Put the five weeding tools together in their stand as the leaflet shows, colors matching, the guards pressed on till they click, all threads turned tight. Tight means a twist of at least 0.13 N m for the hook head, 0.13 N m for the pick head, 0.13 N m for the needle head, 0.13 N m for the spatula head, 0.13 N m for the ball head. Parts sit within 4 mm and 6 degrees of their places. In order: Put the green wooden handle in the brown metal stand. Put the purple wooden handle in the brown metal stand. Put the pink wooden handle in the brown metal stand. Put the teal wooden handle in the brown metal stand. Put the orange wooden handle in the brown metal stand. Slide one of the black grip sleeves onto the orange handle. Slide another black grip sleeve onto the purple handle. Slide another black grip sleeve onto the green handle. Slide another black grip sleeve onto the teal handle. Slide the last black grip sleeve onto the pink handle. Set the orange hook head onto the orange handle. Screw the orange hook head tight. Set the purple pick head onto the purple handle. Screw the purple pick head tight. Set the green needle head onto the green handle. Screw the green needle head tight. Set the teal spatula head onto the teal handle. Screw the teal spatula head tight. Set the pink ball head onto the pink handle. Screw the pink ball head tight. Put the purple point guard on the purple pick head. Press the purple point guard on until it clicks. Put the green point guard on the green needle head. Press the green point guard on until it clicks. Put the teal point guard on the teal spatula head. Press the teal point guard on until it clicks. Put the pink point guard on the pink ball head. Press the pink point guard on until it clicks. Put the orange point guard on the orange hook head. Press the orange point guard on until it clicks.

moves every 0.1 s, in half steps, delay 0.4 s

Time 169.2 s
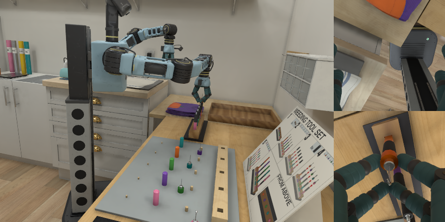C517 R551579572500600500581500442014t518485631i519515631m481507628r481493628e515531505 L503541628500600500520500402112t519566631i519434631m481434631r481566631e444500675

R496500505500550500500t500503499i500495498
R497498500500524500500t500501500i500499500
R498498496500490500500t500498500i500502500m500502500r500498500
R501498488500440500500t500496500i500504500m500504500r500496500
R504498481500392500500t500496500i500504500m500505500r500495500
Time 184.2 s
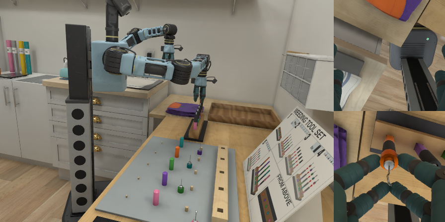C517 R549580575500600500504500400017t518483631i519516631m481508628r481492628e515533507 L503541628500600500520500402112t519566631i519434631m481434631r481566631e444500675

R519498484500342500500m500506502r500494502
R521498488500340500500t501499500i500501500m500504501r500495501
R522498494500340500500m500503501r500497501
R523498499500340500500
R521498505500342500500
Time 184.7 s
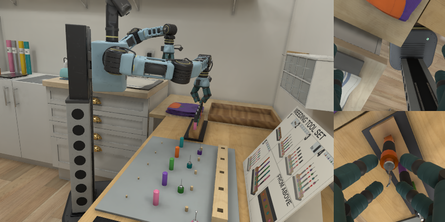C517 R551580572500600500583500444023t518480631i519520631m481517630r481484630e515532504 L503541628500600500520500402112t519566631i519434631m481434631r481566631e444500675

R520500510500342500500r500499500e497490528
R515500511500364500500t500504500i500495500m500496500r500505500e497488525
hold
Rt500504500i500495500m500495500r500505500
R500498497500488500500i500499500m500499500r500501500
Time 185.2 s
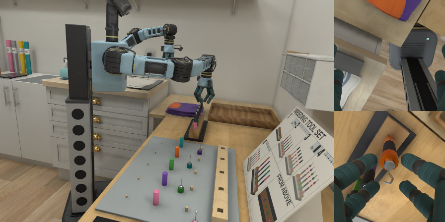C517 R556580571500600500589500546025t519479631i519520631m481520631r481480631e515531506 L503541628500600500520500402112t519566631i519434631m481434631r481566631e444500675

R496498495500520500500t500503499i500495498m500495498r500505498
R491498491500566500500t500505498i500490496m500491496r500509496
R485498487500610500500t500507497i500487494m500488495r500512495
R481498486500638500500i500488496m500492497
R477498488500650500500t500507498i500488496m500495499e501506478
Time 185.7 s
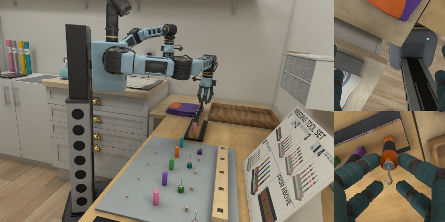C517 R558580573500600500557500582017t519483631i519516631m481516631r481485631e515529509 L503541628500600500520500402112t519566631i519434631m481434631r481566631e444500675

R475498494501652498500
R474498498501654498500r500503499
R473498503500654500500
R477500508502656501500
R479500512502656501500e500506510
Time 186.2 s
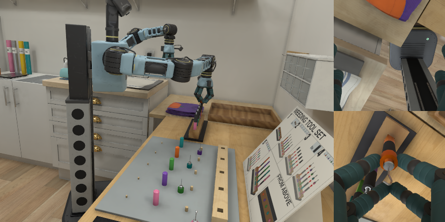C517 R555580571500600500598500520014t519485630i519514631m481507628r481494627e515531506 L503541628500600500520500402112t519566631i519434631m481434631r481566631e444500675

R482498514500656500500e499502514
R486498519500654500500
R490498517500634500500
R493500513500590500500
R496500505500548500500t500504499i500493498m500498499r500502499
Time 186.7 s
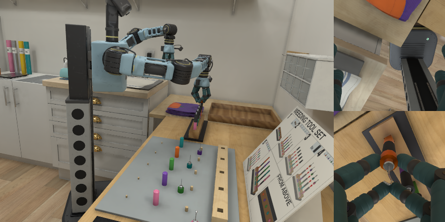C517 R551580572500600500567500425014t519485630i519514631m481507628r481493628e515532504 L503541628500600500520500402112t519566631i519434631m481434631r481566631e444500675

R497498500500522500500t500501500i500499500m500499500r500501500
R498498499500512500500t500498500i500502500m500502500r500498500
Rt500496500i500504500m500504500r500496500
R498500499m500504500r500496500
Ri500503500m500506501r500495501
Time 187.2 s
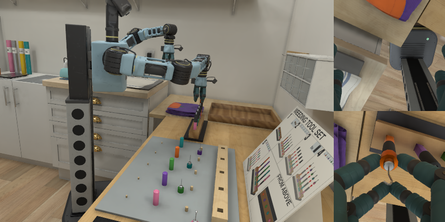C517 R549580575500600500503500400014t519484630i519515631m481507628r481493628e515533507 L503541628500600500520500402112t519566631i519434631m481434631r481566631e444500675

Rm500508502r500493502
Rm500508502r500492502
Ri500501500m500506502r500493502
R499498494501478498500t500499500m500504501
R499498487501434498500
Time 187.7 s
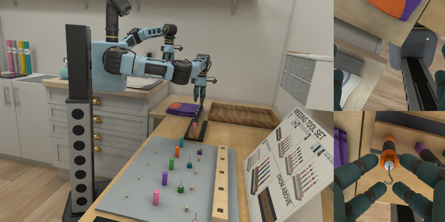C517 R549580575500600500499500400023t519480631i519519631m481512629r481488628e515533508 L503541628500600500520500402112t519566631i519434631m481434631r481566631e444500675

R502498480500390500500e502494484
R506500477500360500500e501490481
R512498477500346500500e502490487
R517500480500342500500e501488491
R519498484500342500500
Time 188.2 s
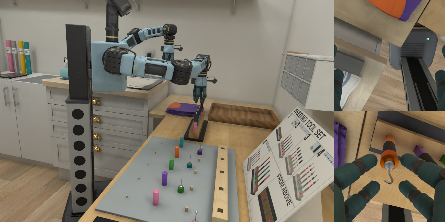C517 R549580575500600500516500401025t519479631i519520631m481519631r481481631e515533507 L503541628500600500520500402112t519566631i519434631m481434631r481566631e444500675

R521498488500342500500
R522498494500342500500
R523498499500340500500
R521500505500340500500
R519498511500340500500e496488526
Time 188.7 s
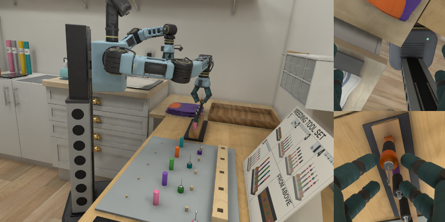C517 R552580571500600500593500463025t519479631i519520631m481520631r481480631e515531504 L503541628500600500520500402112t519566631i519434631m481434631r481566631e444500675

R515498511500364500500t500504501i500495500m500496501r500504501
hold
Rt500505500i500495500m500496500r500504500
Rt500503499i500496499m500496499r500504499
R496500495501520498500t500506498i500491497m500491497r500509497
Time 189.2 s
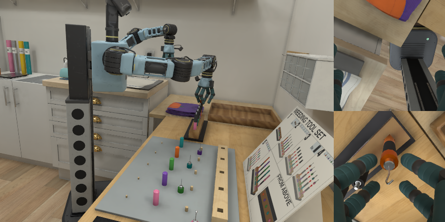C517 R557580572500600500577500563025t519479631i519520631m481520631r481480631e515530507 L503541628500600500520500402112t519566631i519434631m481434631r481566631e444500675

R490500490500566500500t500509497i500486495m500488495r500512495
R485500487500610500500t500509497i500486495m500489496r500511496
R479498485500638500500e502506480
R477498488500650500500t500508497i500488495m500497499r500503499e503504482
R475498494500652500500t500507498i500490497m500499500r500501500e500504483
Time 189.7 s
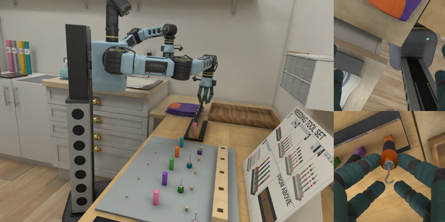C517 R558580573500600500561500579015t519484631i519515631m481511630r481489630e515529509 L503541628500600500520500402112t519566631i519434631m481434631r481566631e444500675

R474500498500654500500t500506498i500491497e500508490
R475500504500654500500t500505498i500492497m500501500r500499500e500508497
R477500508500656500500i500492497m500501500r500499500
R479500512500656500500t500504499i500493498m500502501r500498501
R482498514500656500500m500501501r500499501
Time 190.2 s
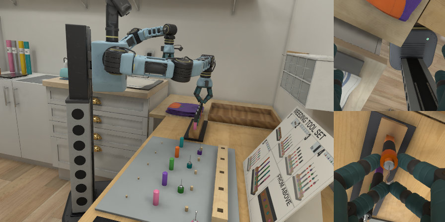C517 R554580571500600500600500500014t519485631i519515631m481507628r481493628e515530505 L503541628500600500520500402112t519566631i519434631m481434631r481566631e444500675

R486498519500654500500t500505499i500491497m500499500r500501500
R490500517500634500500i500492497e497504518
R495500511500590500500i500493498m500500499r500500499
R496500505501548498500t500502499i500496499m500501500r500499500
R497500500501522498500t500500499i500499500
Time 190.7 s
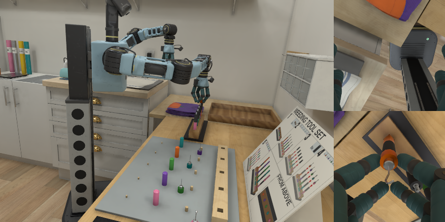C517 R550580573500600500550500413014t518484631i519515631m481509629r481491629e515532505 L503541628500600500520500402112t519566631i519434631m481434631r481566631e444500675

R498500496500490500500t500498500i500502500m500502501r500498501
R501500488500442500500t500496500i500504500m500504501r500496501
R503498482500392500500t500495500i500506499m500508501r500492501
R506498477500360500500t500497500i500504499m500509501r500491501
R511498478500346500500i500502500m500507501r500492501e502488487
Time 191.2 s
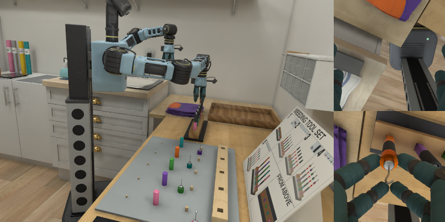C517 R549580575500600500501500400016t518484631i519516632m481509629r481492629e515533507 L503541628500600500520500402112t519566631i519434631m481434631r481566631e444500675

R515498479500344500500m500505501
R519498484500342500500r500497501
R521498488500342500500
R522498494500340500500
R523500499500340500500
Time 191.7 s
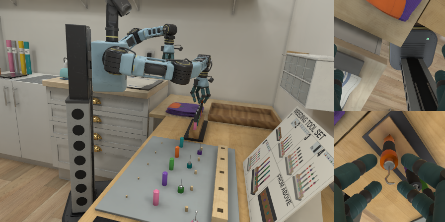C517 R551580572500600500569500428026t518479631i519521631m481518630r481482630e515533505 L503541628500600500520500402112t519566631i519434631m481434631r481566631e444500675

R521500505500340500500e498490523
R520500510500342500500m500501500e497486528
R515498511500364500500t500505500i500494500m500496500r500505500
hold
Rt500505500i500494500m500496500r500505500
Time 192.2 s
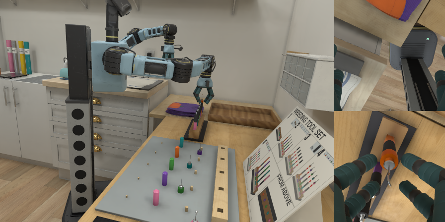C517 R555580571500600500597500526026t518479631i519521631m481520631r481480631e515531505 L503541628500600500520500402112t519566631i519434631m481434631r481566631e444500675

R501498498501488498500t500501499i500497499r500502499
R496498495501520498500t500504498i500493497m500494498r500506498
R490500490500566500500t500507497i500488495m500490496r500511496
R485500487500610500500t500509497i500487495m500489496r500511496
R481500486500638500500e501506478
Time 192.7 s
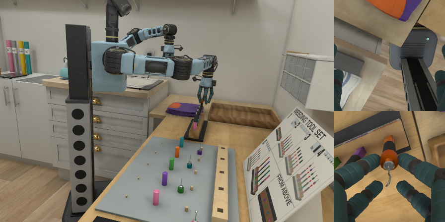C517 R558580573500600500558500582016t518484631i519516632m481516631r481485631e515529509 L503541628500600500520500402112t519566631i519434631m481434631r481566631e444500675

R477498488500650500500
R475498494500652500500
R474498498500654500500
R475498504500654500500e497508493
R477500508500656500500e499504502
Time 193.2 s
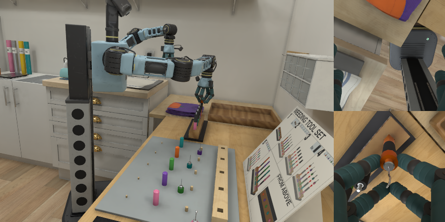C517 R556580571500600500592500540014t518485630i519515631m481507628r481494628e515530507 L503541628500600500520500402112t519566631i519434631m481434631r481566631e444500675

R479500512500656500500
R482500514500656500500
R487498518501654498500
R490498517501634498500
R495498511501590498500
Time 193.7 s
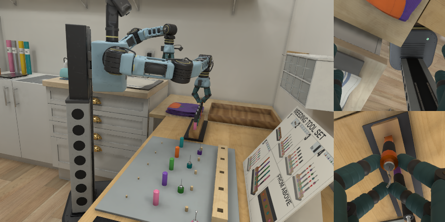C517 R551580572500600500581500441014t518485630i519515631m481507628r481494628e515532504 L503541628500600500520500402112t519566631i519434631m481434631r481566631e444500675

R496498505500548500500t500504499i500493498m500498499r500502499
R497498500500522500500t500501500i500499500m500499500r500501500
R497498500500512500500t500498500i500502500m500502500r500498500
Rt500496500i500504500m500504500r500496500
R498500499m500504500r500496500
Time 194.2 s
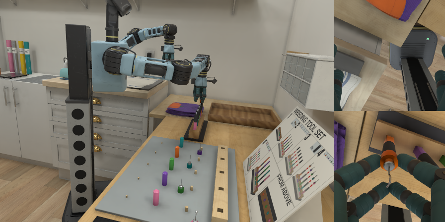C517 R549580575500600500506500400014t518485630i519515631m481507628r481494628e515533507 L503541628500600500520500402112t519566631i519434631m481434631r481566631e444500675

Rm500505501r500494501
Ri500502500m500507502r500492502
Rm500507502r500492502
Rt500499500m500506502r500494502
R499498494500480500500m500505501r500496501
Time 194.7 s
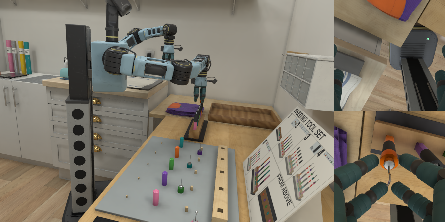C517 R549580575500600500499500400022t518481631i519519631m481511628r481490628e515533508 L503541628500600500520500402112t519566631i519434631m481434631r481566631e444500675

R499498487500434500500m500503501r500497501e501492488
R502498480500390500500e503490485
R508498476502358501500e503490482
R512500477502346501500e502492484
R515500479502342501500e501492488
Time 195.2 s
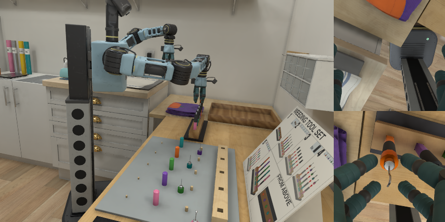C517 R549580575500600500503500400024t518480631i519520631m481519630r481481630e515534508 L503541628500600500520500402112t519566631i519434631m481434631r481566631e444500675

R518500486500342500500
R520498490500342500500
R522498494500340500500
R523498499500340500500
R522498504501340498500e499488519
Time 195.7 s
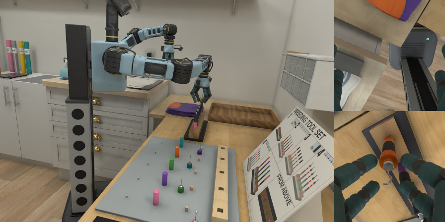C517 R551580571500600500583500444024t518480631i519520631m481520631r481480631e515532504 L503541628500600500520500402112t519566631i519434631m481434631r481566631e444500675

R520498510501340498500
R515498511501364498500t500504500i500495500m500496500r500505500
hold
R503498502500460500500t500504500i500495500m500495500r500505500
Ri500499500m500499500r500501500
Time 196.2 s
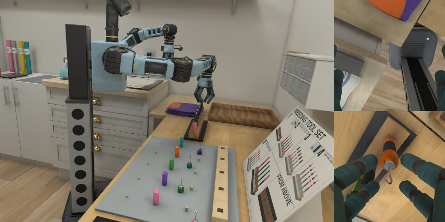C517 R556580571500600500589500546024t518480631i519520631m481520631r481480631e515531506 L503541628500600500520500402112t519566631i519434631m481434631r481566631e444500675

R496500495500520500500t500502499i500495498m500496498r500504498
R490500490500564500500t500505498i500490496m500491497r500509497
R484500488500608500500t500507498i500487495m500489496r500512496
R479498485500638500500t500507498e504502481
R477498488500650500500t501508498i500487496m500494498
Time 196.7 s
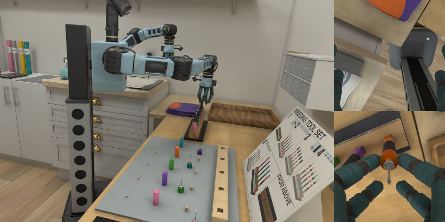C517 R558580573500600500558500582017t518483631i519516631m481516631r481485631e515529509 L503541628500600500520500402112t519566631i519434631m481434631r481566631e444500675

R473498493500654500500r500504498
R474498498500654500500i500487495
R475500504500654500500i500488495
R477500508500656500500t500507497m500498499r500502499e499508502
R479500512500656500500t500506498i500490496r500501500e498506506
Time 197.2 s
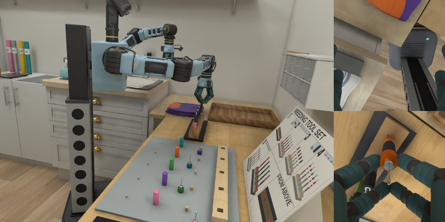C517 R555580571500600500598500520014t518485630i519514631m481507628r481494628e515530506 L503541628500600500520500402112t519566631i519434631m481434631r481566631e444500675

R482500514500656500500m500499500e499502514
R486498519500654500500
R490500517500634500500r500502499
R493500513500590500500
R496500505500550500500t500503499i500494498r500501499
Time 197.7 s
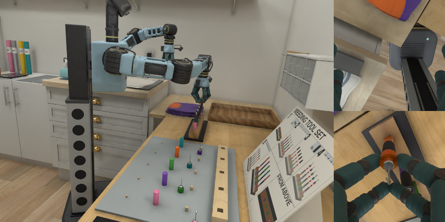C517 R551580572500600500567500426014t519485631i519514631m481507628r481493628e515532504 L503541628500600500520500402112t519566631i519434631m481434631r481566631e444500675

R499498502501522498500t500501500i500499500m500499500r500500501
R500498497501496498500t500498500i500502500m500502500r500498500
R500498490500456500500t500496500i500504500m500504500r500496500
R501500486500420500500t500496500i500504500m500505500r500495500
R503500482500396500500m500505501r500495501
